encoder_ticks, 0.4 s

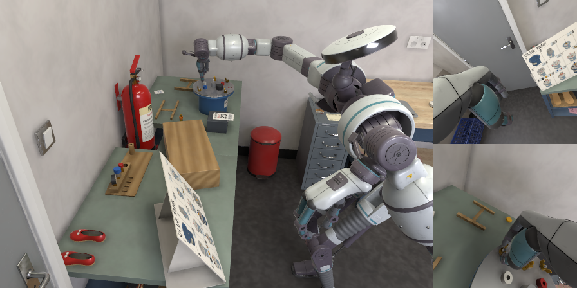R joints 120 79 -91 82 53 -101 107, 638 -810 176, 1 -3 -100, -30 -95 3, 7, tips 15 38 153, 24 77 155, 8 54 93. L joints 7 68 73 127 79 -108 26, 418 593 382, 0 0 -100, -97 -26 0, 40, tips 21 -27 153, 30 -88 155, 6 -88 154. Torso joints 399. Base. Camera 721 1152 1006, -8 -83 -56, -100 7 3
3417,2944,1013,2979,2655,893,3269,7,15,38,153,24,77,155,8,54,93,2123,2824,2879,3490,2947,820,2338,40,21,-27,153,30,-88,155,6,-88,154,399,0,0,2048

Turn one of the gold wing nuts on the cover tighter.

3414,2859,1014,2838,2725,749,3481,0,23,51,150,26,64,151,8,53,89,2123,2823,2880,3489,2947,819,2337,41,21,-27,153,30,-88,155,6,-88,154,399,0,0,2048
